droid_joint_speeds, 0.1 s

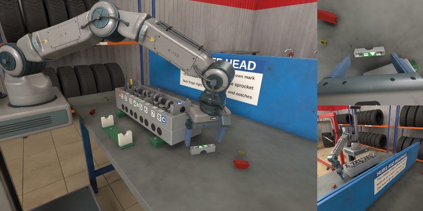R joints 48 67 -13 53 26 69 48, 489 -506 850, 10 21 -97, -92 40 -1, 100. Torso joints 544. Base. Camera 78 -841 1156, 54 77 -34, 82 -57 -1

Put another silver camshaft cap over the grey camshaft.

[0.02, 0.17, 0.02, -0.11, 0.01, -0.06, 0.00, 0.09, 0.000, 0.000, 0.000, 0.00]
